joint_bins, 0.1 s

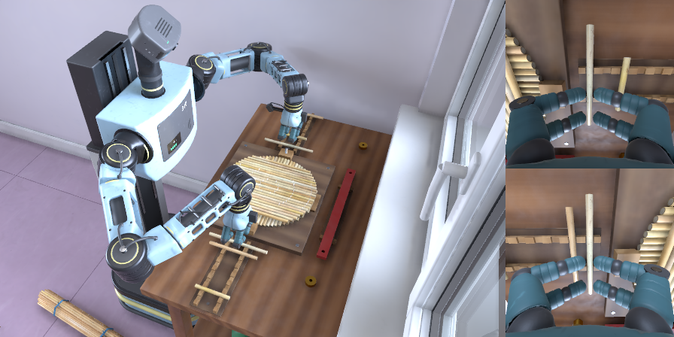R joints 71 56 -65 123 86 -103 -26, 397 -194 33, 0 0 -100, 0 100 0, 8, tips 19 -12 109, 19 12 109, -19 12 109, -19 -13 109. L joints 63 67 -57 123 86 -103 -37, 398 260 33, 0 0 -100, 0 100 0, 8, tips 19 12 109, 19 -12 109, -19 -12 109, -19 12 109. Torso joints 543. Base. Camera 711 -888 1048, -26 66 -70, 93 37 1

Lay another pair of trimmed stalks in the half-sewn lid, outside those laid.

126 128 126 128 125 130 128 20 128 128 128 128 128 128 128 128 128 128 128 128 126 129 127 128 126 131 128 20 128 128 128 128 128 128 128 128 128 128 128 128 128 128 128 128
